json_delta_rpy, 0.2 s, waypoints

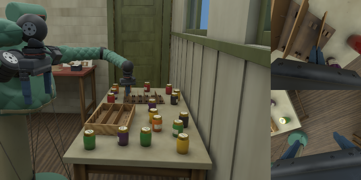R 484 -625 314, 0 0 -100, 0 -100 0, 110. L 613 329 50, 0 -1 -100, -90 -43 0, 2. Base. Camera 893 -1302 526, -13 96 -26, 99 14 0

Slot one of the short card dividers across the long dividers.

{"right": {"position": {"x": 0.2, "y": 0.3, "z": -0.2}, "rotation": {"roll": -0.1, "pitch": -0.1, "yaw": 0.0}}, "left": {"position": {"x": 0.0, "y": 0.0, "z": 10.0}, "rotation": {"roll": 0.1, "pitch": -0.1, "yaw": -0.9}, "grip": 0.00}, "base": {"forward": 0.3, "left": -0.4, "turn_left": 0.0}}
